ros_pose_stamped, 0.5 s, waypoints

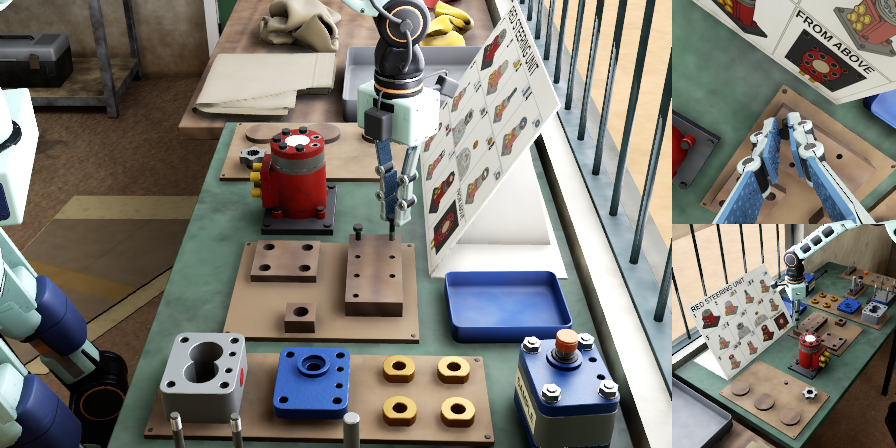R 597 -102 901, 0 0 -100, 58 -82 -1, 12. Base. Camera 314 -1095 1527, 16 83 -53, 98 -21 -2
pose: {position: {x: 0.5973, y: -0.1025, z: 0.9014}, orientation: {x: -0.953, y: -0.304, z: 0.001, w: 0.003}}
gripper: {position: 0.0116}
base: {forward: 0.0000, left: 0.0000, turn_left: 0.000}

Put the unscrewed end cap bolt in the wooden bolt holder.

pose: {position: {x: 0.5973, y: -0.1025, z: 0.8894}, orientation: {x: -0.953, y: -0.304, z: 0.002, w: 0.000}}
gripper: {position: 0.0077}
base: {forward: 0.0003, left: -0.0004, turn_left: 0.000}
